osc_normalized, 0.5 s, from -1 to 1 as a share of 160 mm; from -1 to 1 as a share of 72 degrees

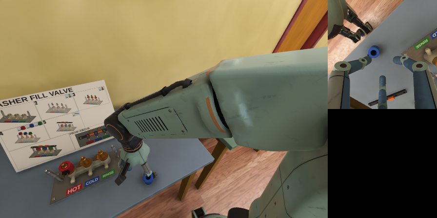R 270 205 1046, 0 0 -100, 90 44 0, 57, tips 0 -36 146, 31 18 146, -31 19 146. Base. Camera 52 182 1516, 70 -25 -67, -33 -94 0

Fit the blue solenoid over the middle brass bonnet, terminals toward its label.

[-0.124, -0.123, -0.147, 0.000, 0.000, 0.000, 0.20, 0.000, 0.000, 0.000, 0.000, 0.000, 0.000, 0.000, 0.000, 0.000, 0.000, 0.000, 0.000]
